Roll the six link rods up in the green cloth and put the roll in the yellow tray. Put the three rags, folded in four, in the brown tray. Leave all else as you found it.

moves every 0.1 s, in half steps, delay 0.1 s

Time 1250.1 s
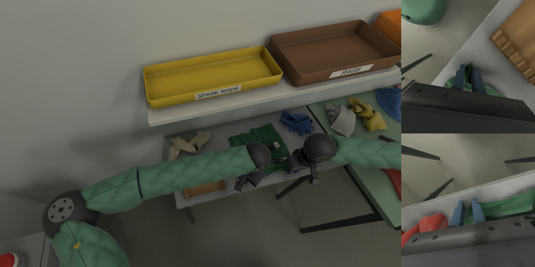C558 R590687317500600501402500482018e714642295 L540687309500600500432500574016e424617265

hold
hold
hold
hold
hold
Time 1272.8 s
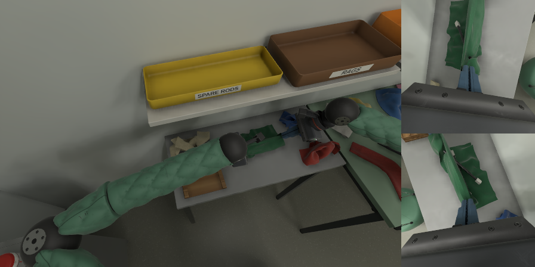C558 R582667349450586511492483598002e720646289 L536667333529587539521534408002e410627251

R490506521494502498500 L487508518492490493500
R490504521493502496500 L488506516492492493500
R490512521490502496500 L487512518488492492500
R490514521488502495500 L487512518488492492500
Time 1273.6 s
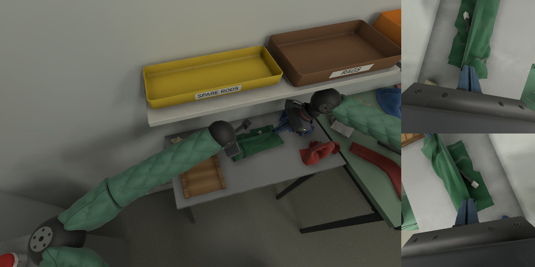C558 R578672358453588499494498600002e711647296 L533673341534589529534517407002e411632253

R495506509493500496500 L492506506493496496500
L495500503
R500498500
hold
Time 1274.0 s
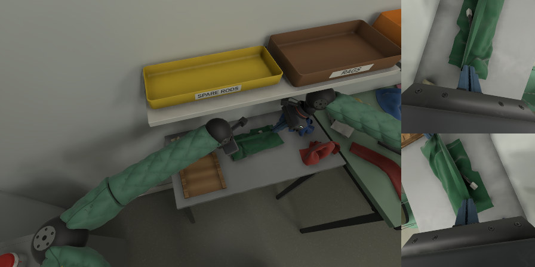C558 R577673359454589496494501600002e709647298 L532674343536590527535513407002e411633253

hold
hold
hold
hold
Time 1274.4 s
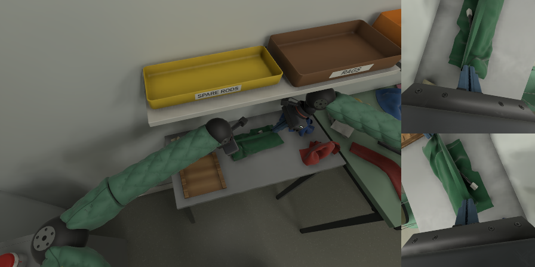C558 R577673359454589496494501600002e709647298 L532674343536590527535513407002e411633253

hold
hold
hold
hold
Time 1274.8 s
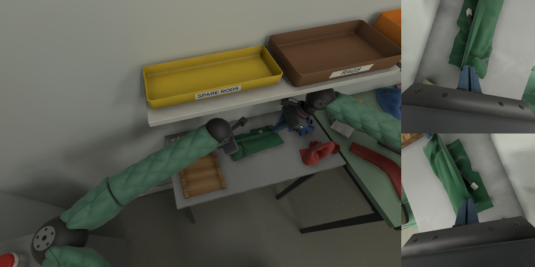C558 R577673359454589496494501600002e709647298 L532674343536590527535513407002e411633253

R502494494503500500500 L498494493503500503500
R505490488507500501500 L502490489506502502500
R507486482511502502500 L504486483509502505500
R509484481511502502500 L504484480510502506500
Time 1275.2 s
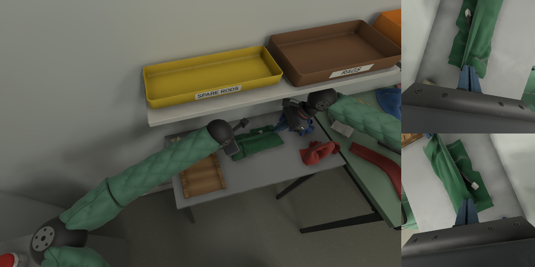C558 R578672358453588499495498600002e710647297 L533673342535589529535516408002e411632253

R510482479513500503500 L504484480512502508500
R510482477513500503500 L506484478512502505500
R511486478511500502500 L506486478510502506500
R510486477509500502500 L507486477510502506500
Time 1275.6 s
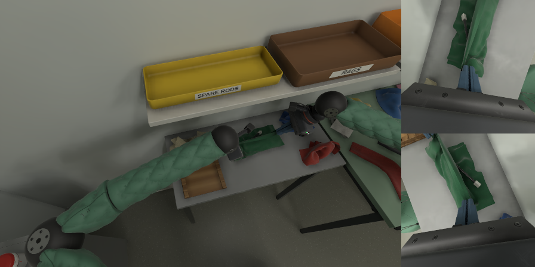C558 R580669354451587507495489599002e715646293 L534670338532588535532525409002e410630252

R510488477507500501500 L506488478508504507500
R510490479507500501500 L506492478
R510494479 L506496478502504504500
R508498478 L506498478
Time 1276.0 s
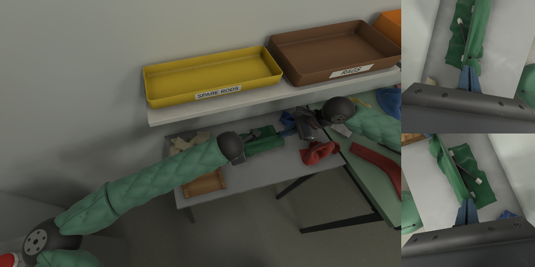C558 R582668349450586511495484599002e720646289 L536669333529587539529530409002e410629251

R508498478500498497500 L507498477499504504500
R508498478498496496500e504494498 L505500476499506504500
R508500478497494495500 L505500476499506504500
R508500478498494496500 L506500478500506503500
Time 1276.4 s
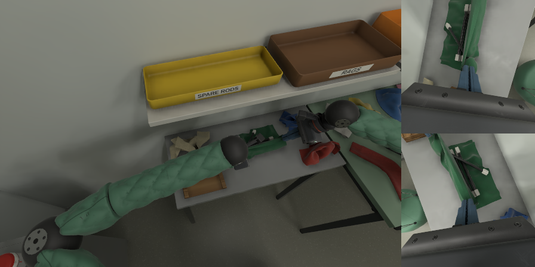C558 R583668346451586510493485599002e722645288 L538669329529588537525531408002e410628252

R508500478500494494500 L506500478499506504500e502496504
R510500479500494494500 L506502478499506504500
R509500481498494493500 L506502481499506504500
R506500484498494496500 L504500483
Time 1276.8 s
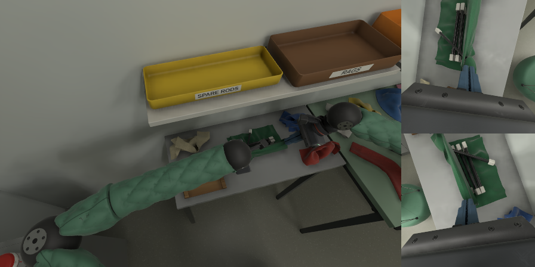C558 R585669342453588507489486598002e723645287 L539670326528589536521531407002e410627252

R505500485498494496500 L503500484499504502500
R505500488 L500498487
R502498491500498497500
hold
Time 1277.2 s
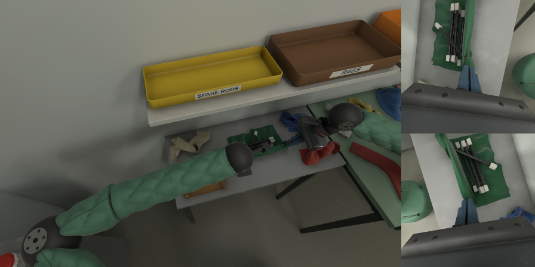C558 R586669339454589504485488598002e723645286 L540670323528589535518530406002e410627252

hold
L498498499
hold
hold
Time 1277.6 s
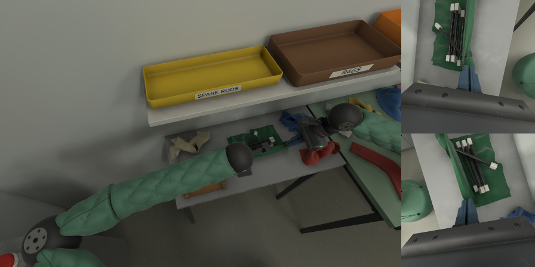C558 R586669339455589504485488598002e723645287 L540670323528590535518530406002e410627252

R502500494503494497500 L497498495502508504500
R502500491507488495500 L498500493503516508500
R503500487508484494500 L498502490504522511500
R505500485509482492500e497494503 L498502490502524513500
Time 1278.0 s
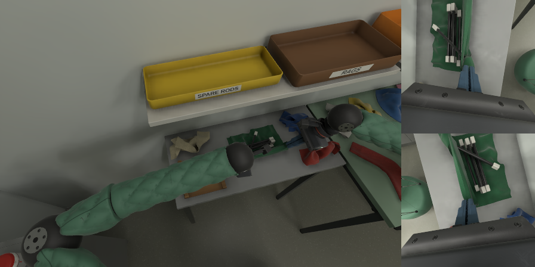C558 R586670338456590504478485596002e723644287 L540671322527590533508533406002e411627252

R505502485509480492500 L499502489502526513500
R505502485512478492500 L499502489504528514500
R504504483512476492500 L498506487503530515500
R504500483512474492500 L498504487504532517500
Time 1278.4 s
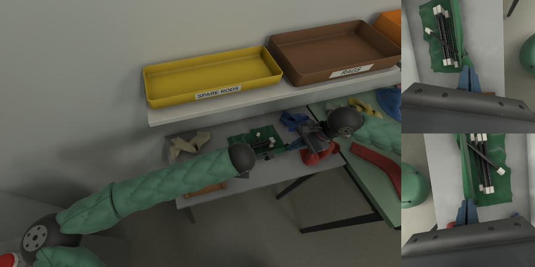C558 R587671336460591505465480591002e724643286 L540672321525592531489534407002e411625253

R504502483512474489500 L500504487504534517500
R506502481512474489500 L499504486504534517500
R504502480511474491500 L498504487503534515500
R506502481511474491500 L498506487503534515500
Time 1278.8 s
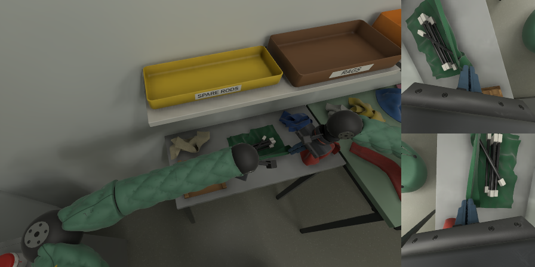C558 R588672332465593505447476581002e724643287 L540673319521594527463534413002e413623255

R504504483511474491500 L500506487503536515500e509490511
R504504483508474491500 L499504489503534515500
R504504483506474490500 L499504489501532514500
R504504483505474491500 L498506487500532513500
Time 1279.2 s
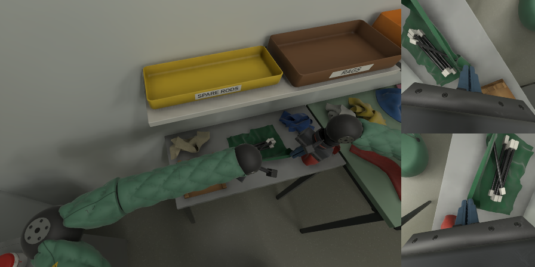C558 R589673329470595505432475568002e724642287 L541675317517596524439530426002e414620256

R503504484505476491500 L499506489501532511500
R503506484504476490500 L499506489499532510500
R502508483502476489500 L499506489499532510500
R500508484501476490500 L499508489499534510500
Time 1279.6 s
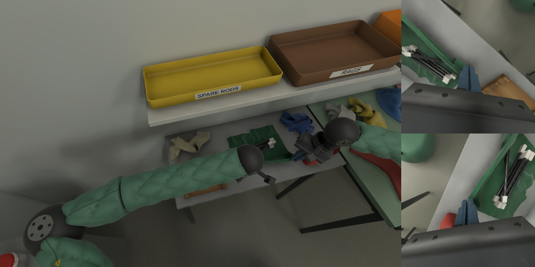C558 R590675326475597503419478554002e723642288 L541677315515597520422524442002e415620257

R500510484502474489500 L498510487499536510500
R500512484502474489500 L498510487499536510500e508494507
R502514483502474489500e485502514 L498508487499536510500e508496507
R502514483504474490500 L498508487499534510500e511500509
